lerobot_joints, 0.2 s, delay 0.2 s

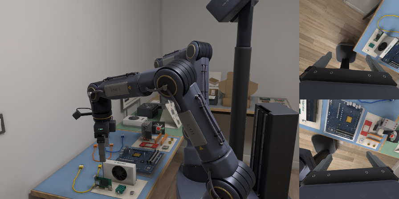R joints 48 -4 -16 92 -10 75 -63, 183 -567 332, 0 0 -100, 0 -100 0, 110. L joints -41 37 -6 79 -13 77 41, 446 -32 318, 0 0 -100, 0 -100 0, 110. Torso joints 591. Base. Camera 315 849 748, -4 -96 -26, -100 5 -2
{"right_j1.pos": 48.1, "right_j2.pos": -4.2, "right_j3.pos": -15.6, "right_j4.pos": 91.6, "right_j5.pos": -10.2, "right_j6.pos": 74.5, "right_j7.pos": -62.7, "right_grip.pos": 100, "left_j1.pos": -41.3, "left_j2.pos": 37.4, "left_j3.pos": -5.7, "left_j4.pos": 78.7, "left_j5.pos": -12.9, "left_j6.pos": 76.6, "left_j7.pos": 40.8, "left_grip.pos": 100, "t1.pos": 590.8, "forward.pos": 0.0, "left.pos": 0.0, "turn_left.pos": 0.0}

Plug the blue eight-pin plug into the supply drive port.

{"right_j1.pos": 48.1, "right_j2.pos": -4.1, "right_j3.pos": -15.7, "right_j4.pos": 91.5, "right_j5.pos": -10.2, "right_j6.pos": 74.6, "right_j7.pos": -62.8, "right_grip.pos": 100, "left_j1.pos": -41.4, "left_j2.pos": 37.4, "left_j3.pos": -5.7, "left_j4.pos": 78.6, "left_j5.pos": -12.9, "left_j6.pos": 76.7, "left_j7.pos": 40.9, "left_grip.pos": 100, "t1.pos": 590.8, "forward.pos": -5.7, "left.pos": -51.9, "turn_left.pos": -0.5}
